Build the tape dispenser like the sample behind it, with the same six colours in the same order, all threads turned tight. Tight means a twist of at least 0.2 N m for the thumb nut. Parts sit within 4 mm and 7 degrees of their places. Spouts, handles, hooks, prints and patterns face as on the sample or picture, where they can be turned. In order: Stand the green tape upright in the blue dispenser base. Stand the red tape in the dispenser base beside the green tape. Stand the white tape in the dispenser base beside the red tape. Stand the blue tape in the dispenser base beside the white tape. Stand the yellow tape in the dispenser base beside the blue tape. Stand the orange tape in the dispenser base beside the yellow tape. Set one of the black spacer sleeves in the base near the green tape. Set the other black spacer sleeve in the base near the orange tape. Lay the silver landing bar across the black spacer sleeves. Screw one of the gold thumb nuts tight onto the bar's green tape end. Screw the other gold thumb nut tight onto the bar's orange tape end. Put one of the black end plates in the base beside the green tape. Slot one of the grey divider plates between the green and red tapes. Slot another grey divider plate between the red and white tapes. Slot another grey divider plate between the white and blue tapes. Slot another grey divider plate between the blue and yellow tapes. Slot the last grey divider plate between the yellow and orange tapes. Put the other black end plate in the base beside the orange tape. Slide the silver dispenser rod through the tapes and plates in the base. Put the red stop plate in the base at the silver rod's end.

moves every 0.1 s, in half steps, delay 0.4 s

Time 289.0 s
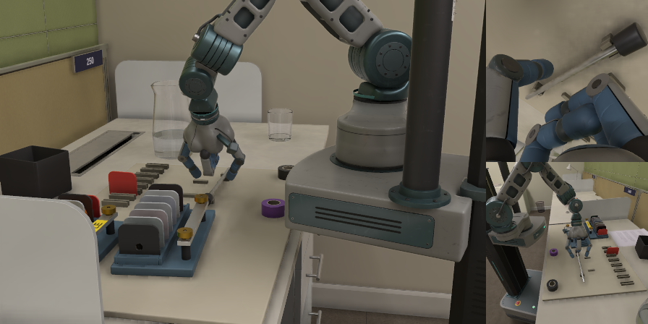C516 R481600578508590543402500518054t500468660i483500623m500541660r523500594e520487547

hold
hold
R500516500500502500500
R500534500
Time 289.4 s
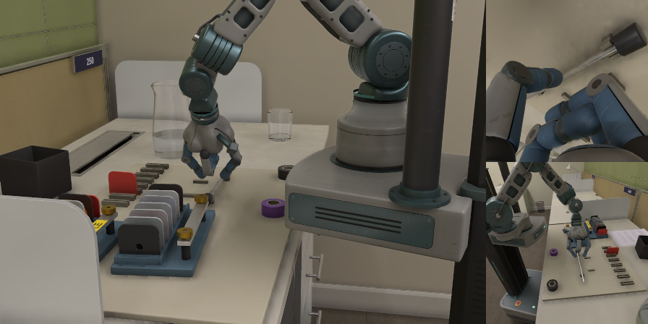C516 R481600578508590543402500518028t500480658i483500623m500527659r523500594e520487547

R500538500
R500532500
R500522500
R500514500
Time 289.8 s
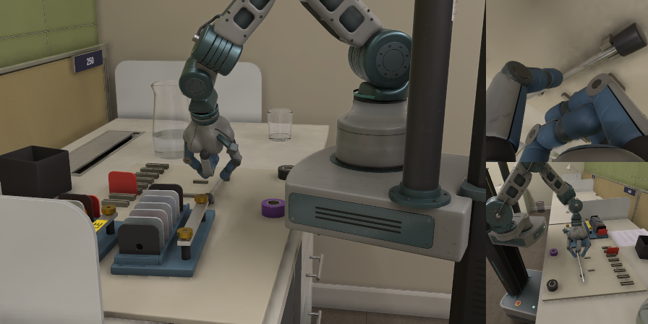C516 R481601578508590543402500518022t500480658i483500623m500520658r523500594e520487547

hold
hold
hold
Rt500508500m500493500
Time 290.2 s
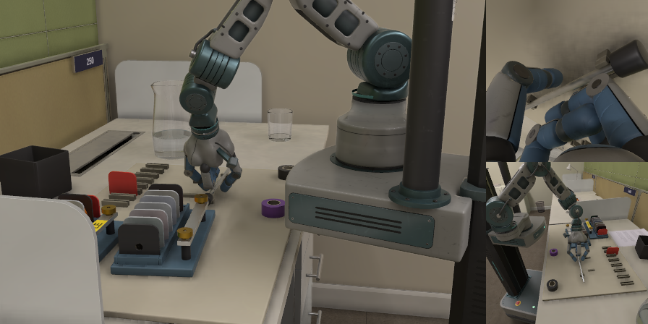C516 R481608578508590543402500519022t500480658i483500623m500520658r523500594e516491547

hold
Rm500493500
hold
Rt500502500m500496499
